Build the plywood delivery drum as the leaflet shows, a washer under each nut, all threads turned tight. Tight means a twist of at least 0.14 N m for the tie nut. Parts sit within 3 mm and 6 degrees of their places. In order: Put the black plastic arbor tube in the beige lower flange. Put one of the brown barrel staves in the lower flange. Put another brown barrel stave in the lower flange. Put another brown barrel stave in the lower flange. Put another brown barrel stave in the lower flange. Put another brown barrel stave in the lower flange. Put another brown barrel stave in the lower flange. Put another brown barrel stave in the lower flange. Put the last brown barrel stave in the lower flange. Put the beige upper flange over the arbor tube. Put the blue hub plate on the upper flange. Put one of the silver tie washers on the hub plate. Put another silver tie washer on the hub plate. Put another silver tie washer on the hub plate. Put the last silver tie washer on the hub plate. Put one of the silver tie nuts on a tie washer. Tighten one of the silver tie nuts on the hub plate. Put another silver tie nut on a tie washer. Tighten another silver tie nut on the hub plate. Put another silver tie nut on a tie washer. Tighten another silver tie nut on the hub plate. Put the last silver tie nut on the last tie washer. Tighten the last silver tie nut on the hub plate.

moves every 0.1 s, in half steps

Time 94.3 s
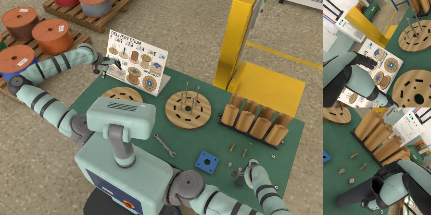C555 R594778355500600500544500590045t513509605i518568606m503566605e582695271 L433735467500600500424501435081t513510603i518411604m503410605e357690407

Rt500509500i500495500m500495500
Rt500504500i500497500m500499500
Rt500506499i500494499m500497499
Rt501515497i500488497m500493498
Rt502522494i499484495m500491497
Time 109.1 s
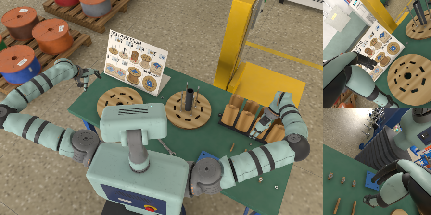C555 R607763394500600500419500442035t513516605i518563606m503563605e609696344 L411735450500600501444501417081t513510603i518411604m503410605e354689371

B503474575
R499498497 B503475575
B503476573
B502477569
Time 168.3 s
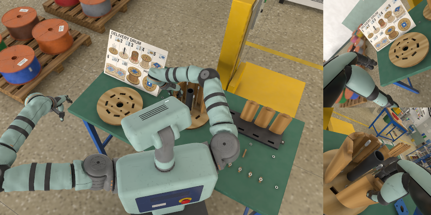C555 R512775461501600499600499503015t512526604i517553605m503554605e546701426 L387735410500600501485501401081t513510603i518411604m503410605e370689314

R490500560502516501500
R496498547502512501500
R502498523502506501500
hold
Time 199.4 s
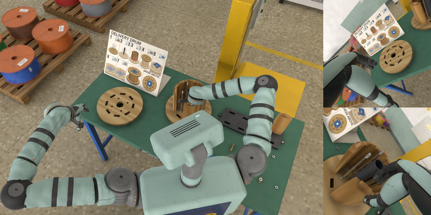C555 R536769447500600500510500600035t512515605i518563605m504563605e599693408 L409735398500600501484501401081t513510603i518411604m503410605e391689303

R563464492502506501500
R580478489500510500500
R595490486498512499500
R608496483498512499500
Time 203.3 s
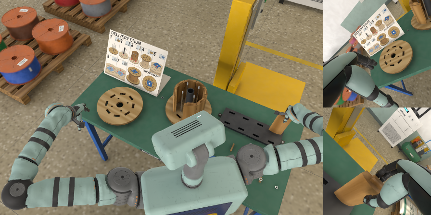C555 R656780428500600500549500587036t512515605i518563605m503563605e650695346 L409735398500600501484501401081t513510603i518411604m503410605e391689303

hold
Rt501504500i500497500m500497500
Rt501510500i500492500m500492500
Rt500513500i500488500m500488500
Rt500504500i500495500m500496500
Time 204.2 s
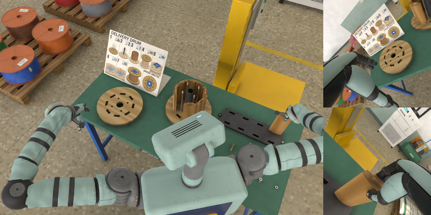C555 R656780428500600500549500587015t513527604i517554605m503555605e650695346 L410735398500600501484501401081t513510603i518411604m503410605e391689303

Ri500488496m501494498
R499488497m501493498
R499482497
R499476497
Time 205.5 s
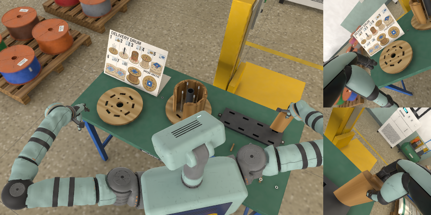C555 R656774428500600500549500587015t513527604i518554605m504554605e650694343 L410735398500600501484501401081t513510603i518411604m503410605e391689303

R474496498500502500500
R445496497
R426496496500504500500
R414496496500504500500
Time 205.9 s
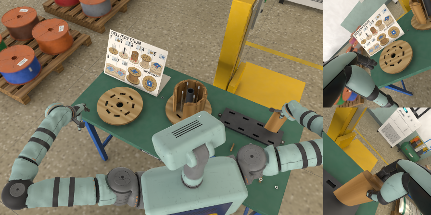C555 R646774428500600500551500586015t513527604i518554605m504554605e650694344 L410735398500600501484501401081t513510603i518411604m503410605e391689303

R410496496500504500500
R410496496
R410498496499504502500
R411498497
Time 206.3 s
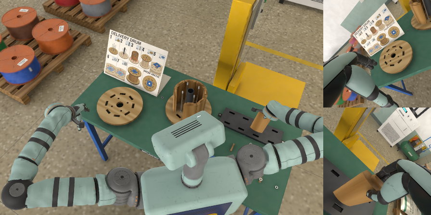C555 R626774428500600500554500584015t513527604i518554605m504554605e649694353 L409735398500600501484501401081t513510603i518411604m503410605e391689303

R412496496500504500500
R412496496500504500500
R410498496
R410496496499504502500
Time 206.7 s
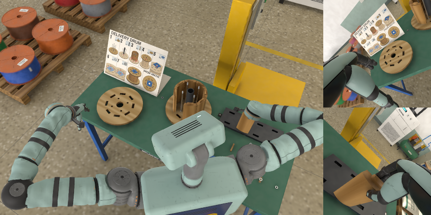C555 R609774427500600500556500583015t513527604i518554605m504554605e644694367 L409735398500600501484501401081t513510603i518411604m503410605e391689303

R412496496e454494580
R411496497500504500500e449494582
R411496497500504500500e437498583
R411498497500504500500e433500578
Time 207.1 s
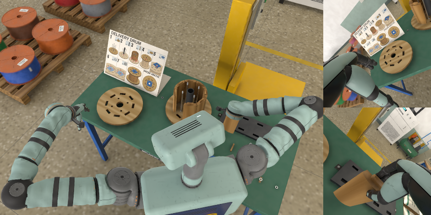C555 R589774427500600500559500581015t513527604i518554605m504554605e633693385 L409735398500600501484500401081t513510603i518411604m503410605e391689303

R413496498500504500500
R413496498499504502500
R412496500499504502500m500493496
R412498500500504500500
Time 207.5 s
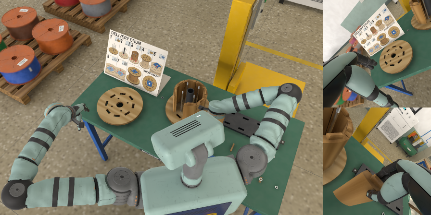C555 R566774428500600500562500579015t513527604i518554605m504554605e616694400 L409735398500600501484501401081t513510603i518411604m503410605e391690303

R412498500500504500500
R413496503499504502500
R414496505499504502500
R413496507502506501500
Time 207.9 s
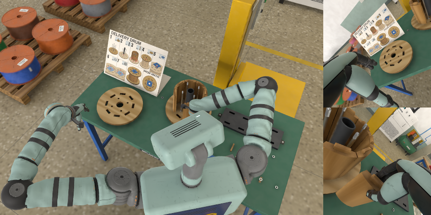C555 R546774429500600499565501576015t513527604i518554605m504554604e597696409 L409735398500600501484501401081t513510603i518411604m503410605e391690303

R414496510502506501500
R417496513502504501500
R423496519501504503500
R433498522501506503500e437520504 Le498500504
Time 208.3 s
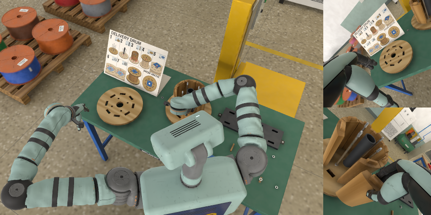C555 R527774432500600499568500573015t513527604i518554605m504554604e578698413 L409735398500600501484501401081t513510603i518411604m503410605e391689303

R449498525502506501500e447522502
R462498530502504501500
R474500534502504501500
R484498537502506501500
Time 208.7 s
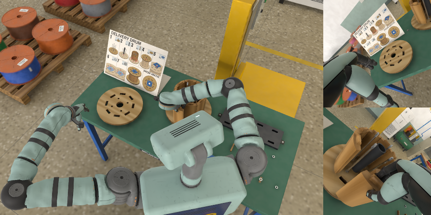C555 R517774439501600500571500570015t513527604i518554605m504554604e568701413 L409735398500600501484501401081t513510603i518411604m503410605e391690303

R496500543499506502500
R504500549501506503500
R508500549502506501500
R509500543502506501500
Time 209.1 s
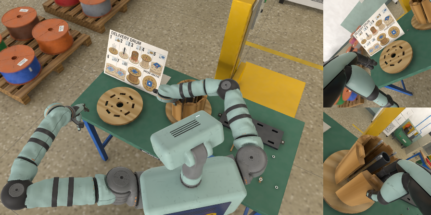C555 R516775450500600499575501567015t513527604i518554605m504554604e565704413 L409735398500600501484501401081t513510603i518411604m503410605e391690303

R508498524
hold
hold
hold
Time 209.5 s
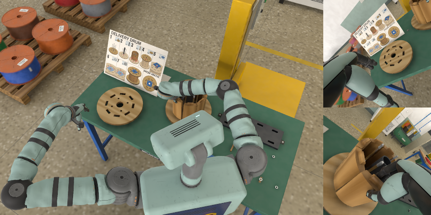C555 R517775453500600499576501565015t513526604i518554605m504554604e565705413 L409735398500600501484501401081t513510603i518411604m503410605e391690302

hold
hold
R505496498
hold
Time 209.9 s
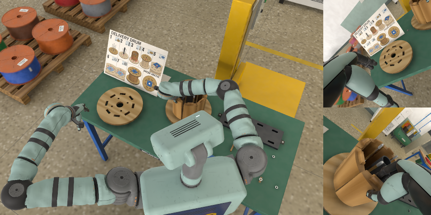C555 R517775453500600500576501565015t513526604i518554605m504554604e565705413 L409735398500600501484501401081t513510603i518411604m503410605e391690303

hold
hold
R509498500502498501500
R516500504504498505500m500494498
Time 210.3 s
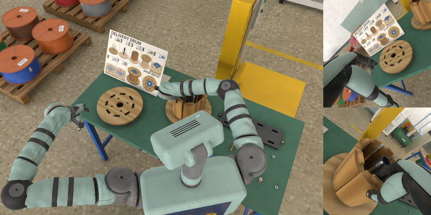C555 R518775453499600500575500566015t513526604i518554605m504554604e566704413 L409735398500600501484501401081t513510603i518411604m503410605e391690303

R514502503504498505500
R511504501
hold
hold
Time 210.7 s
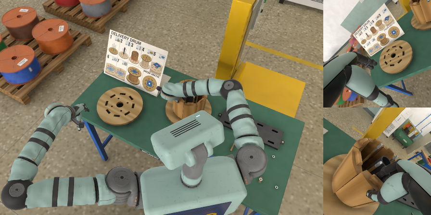C555 R520777454498600502575500567015t513527604i518554605m504554604e568705413 L409735398500600501484501401081t513510603i518411604m503410605e391690303

hold
R502504496
R502510496499498502500
R502512496
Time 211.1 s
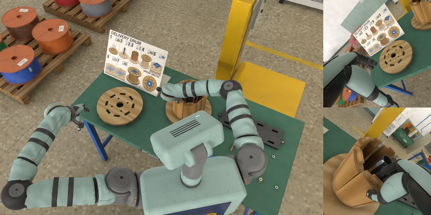C555 R519778454497600502574501567015t513527604i518554605m504554604e569706414 L409735398500600501484501401081t513510603i518411604m503410605e391690303

R504512497
hold
R501500498
hold
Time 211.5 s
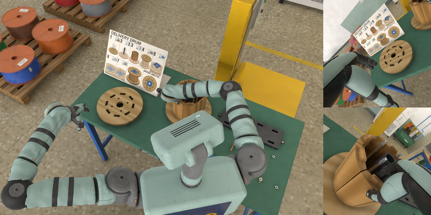C555 R519780454497600502574501567015t513527604i518554605m504554604e568707414 L409735398500600501484501401081t513510603i518411604m503410605e391690303

hold
R504498497t501513496i500492498m500495499 L492512503500480500500t500498501i500502501m500503500
Rt500504499i500497499m500498499 L481530506500458500500t500492501i500508501m500508500
Rt500499500i500501500m500501500 L473542509500444500500t500489501i500511501m500512500
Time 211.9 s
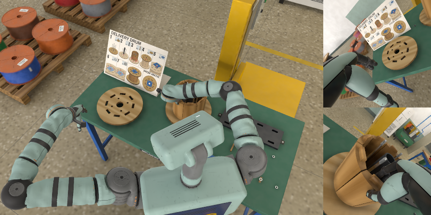C555 R519780454497600502574501567015t513526604i518554605m504554605e568707414 L407737398500600500495500400081t513509604i518412605m503412605e391690303

Rt500499500i500501500m500501500 L469548511502436501500t500488500i500512500m500512500
Rt500499500i500502500m500502500 L467550512502432501500t500488500i500511500m500512500
R503494499t500498500i500502500m500503500 L467550512500430500500t500488500i500511500m500512500
R503470499t500497500i500503500m500504500 L468546510496436495500t500486500i500512500m500512500
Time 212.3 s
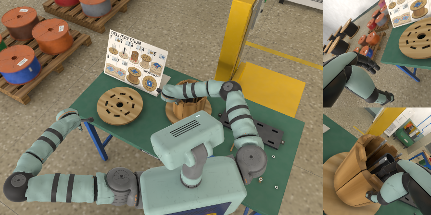C555 R519780454497600502574501567020t513524604i518556605m504556605e568707414 L399750401501600500549500413051t513493605i518429606m503429605e389692310

R501448498499500497500m500502500 L470542510491442486500t500495500i500502500m500501500
R498440495498500495500t500497500m500501500 L471538508483450471500t501483497i500509499m500505499
R496444491497502496500t500496500i499502500m500502500e494470495 L470536507479456458500t500499500i500504500m500504500
R488460485495506506500i499502500e501488498 L471534508478458451500t500499500
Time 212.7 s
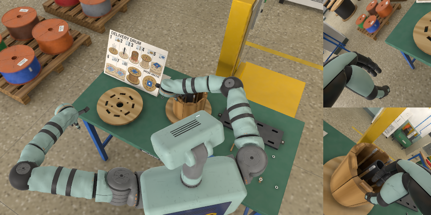C555 R519769453499600501574500567026t513521604i518559605m504559605e568700413 L393760404524597492576476439030t513479604i518438605m503436605e388696320

R479476476492512516500t500497500i500502500 L471534508479460449500t500495500i500505500m500502500
R468492466490516524500 L473534509478460451500t501480494i500514496m500506498
R457504453486520531500i500501500 L472536506478460451500t500501500i500499500m500501500
R443510437482526540500 L473536504478460451500
